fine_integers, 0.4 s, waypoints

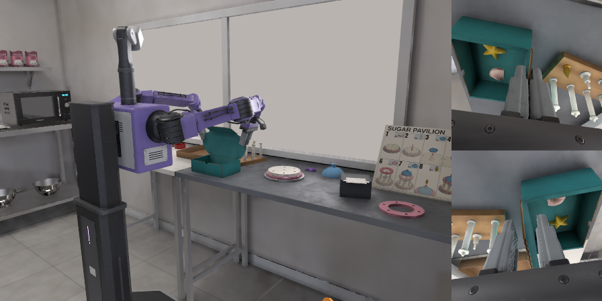R 634 -117 165, -2 36 -93, -100 -5 0, 26. L 621 166 165, 2 -36 -93, 100 5 0, 6. Base. Camera -740 -1251 505, 72 66 -21, 67 -74 -2
63363,-11727,16500,-20732,19754,3847,2645,62110,16553,16453,19669,20704,-3638,613,0,0,0

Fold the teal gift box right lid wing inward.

63391,-11725,16478,-20725,19761,3852,645,62099,16525,16438,19703,20679,-3641,358,4,0,0
